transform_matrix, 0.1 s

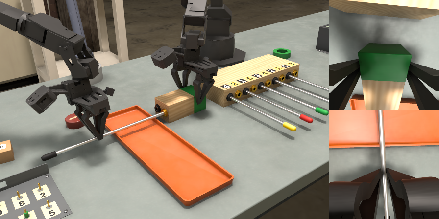R 402 -93 32, 10 7 -99, 99 12 11, 7. L 353 178 36, -1 -7 -100, 99 12 -1, 60. Camera 1040 -243 425, -79 39 -47, 47 88 -5
right matrix: -0.132 0.986 0.103 0.402 0.989 0.125 0.074 -0.093 0.060 0.112 -0.992 0.032; gripper: 0.007
left matrix: -0.119 0.993 -0.005 0.353 0.990 0.119 -0.073 0.178 -0.072 -0.014 -0.997 0.036; gripper: 0.060

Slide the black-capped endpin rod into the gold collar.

right matrix: -0.132 0.986 0.103 0.401 0.989 0.125 0.075 -0.089 0.061 0.112 -0.992 0.031; gripper: 0.000
left matrix: -0.120 0.993 -0.005 0.353 0.990 0.119 -0.073 0.178 -0.071 -0.014 -0.997 0.036; gripper: 0.050
